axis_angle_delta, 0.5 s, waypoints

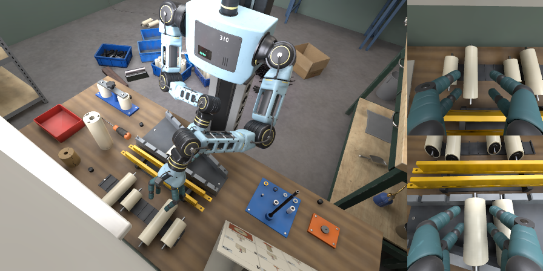R 405 89 832, 57 -1 -82, 0 -100 0, 49, tips 19 -33 131, 19 32 131, -19 28 135, -19 -27 135. L 620 145 881, 57 -1 -82, 0 -100 1, 49, tips 19 32 131, 19 -33 131, -19 -33 131, -19 33 131. Base. Camera 767 350 1555, -53 -29 -80, -56 83 7

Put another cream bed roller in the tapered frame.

right position: 0.1 0.0 -1.6; rotation: 0.75 -0.20 0.63 0.1; gripper: 4.9; thumb: 0.0 0.0 0.0; index: 0.0 0.0 0.0; middle: 0.0 -1.1 -0.2; ring: 0.0 1.0 -0.1
left position: 0.0 0.0 0.0; gripper: 4.9; thumb: 0.0 0.1 -0.1; index: 0.0 0.0 0.0; middle: 0.0 0.0 0.0; ring: 0.0 0.1 0.1
base: 0.0 0.0 0.0
